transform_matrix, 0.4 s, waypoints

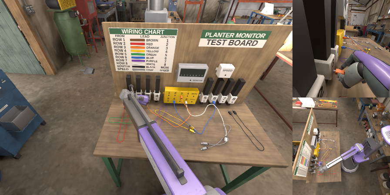R 818 -1 935, 49 -32 -81, -41 -90 10, 0, tips 13 41 120, 16 64 122, 7 33 70, -8 28 63, -17 31 56. Base. Camera 37 156 1692, 73 -14 -67, -19 -98 0
matrix: 0.766 -0.414 0.493 0.818 -0.284 -0.905 -0.318 -0.001 0.577 0.104 -0.810 0.935; gripper: 0.000; thumb: 0.013 0.041 0.120; index: 0.016 0.064 0.122; middle: 0.007 0.033 0.070; ring: -0.008 0.028 0.063; little: -0.017 0.031 0.056
base: 0.000 0.000 0.000

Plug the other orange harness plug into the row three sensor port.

matrix: 0.732 -0.462 0.501 0.827 -0.367 -0.887 -0.281 -0.003 0.574 0.022 -0.819 0.936; thumb: 0.020 0.070 0.103; index: 0.022 0.028 0.107; middle: 0.007 0.032 0.069; little: -0.017 0.031 0.057
